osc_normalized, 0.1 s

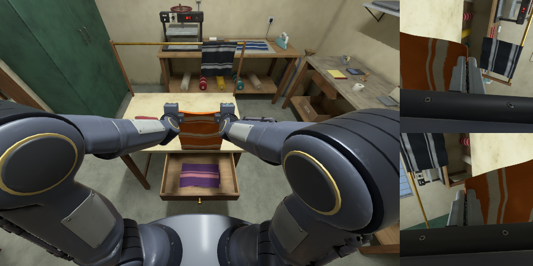R 542 -100 1158, 89 0 -45, -45 0 -89, 2. L 543 106 1157, 89 0 -45, 45 0 89, 2. Base. Head 0 50. Camera 49 0 1600, 64 0 -77, 0 -100 0

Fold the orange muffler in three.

[0.000, 0.000, 0.000, 0.000, 0.000, 0.000, 1.00, 0.000, 0.000, 0.000, 0.000, 0.000, 0.000, 0.99, 0.000, 0.000, 0.000, 0.000, 0.000]
